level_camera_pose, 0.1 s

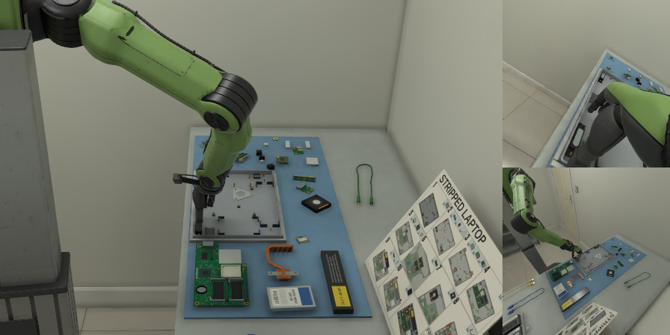R -101 924 1371, -10 99 -3, -9 2 100, 56, tips 14 -1 126, 14 97 126, 6 43 74, -10 40 66. Base. Camera 978, 2 49 87, 100 -4 0
R475731593490599497491502600056t500500500i500500500m500500500r500500500 B500500500

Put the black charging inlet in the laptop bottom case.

R475731593490599497492502600072t501488497i501509498
